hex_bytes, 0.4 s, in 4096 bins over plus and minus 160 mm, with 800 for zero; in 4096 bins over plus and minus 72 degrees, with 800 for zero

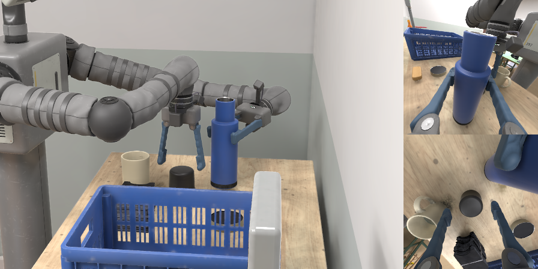R -54 668 1736, 0 100 0, 93 0 -36, 103. L 63 601 1779, -65 18 -74, -75 0 66, 70. Camera 1656, 0 32 95, 100 0 0

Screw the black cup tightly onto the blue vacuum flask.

7F98009ED8008008002B680080080080080080082A
